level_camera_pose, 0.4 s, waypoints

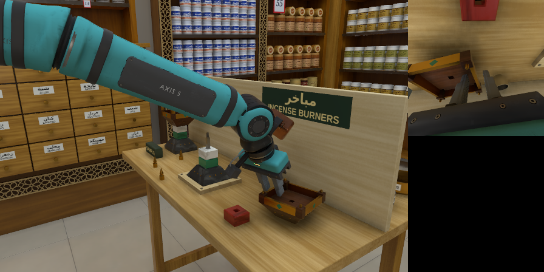R 164 336 691, 32 89 32, -69 0 72, 30. Camera 395, -1 27 96, 100 3 0
R541584423532589532431500572030

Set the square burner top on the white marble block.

R541584423533589531431500572000
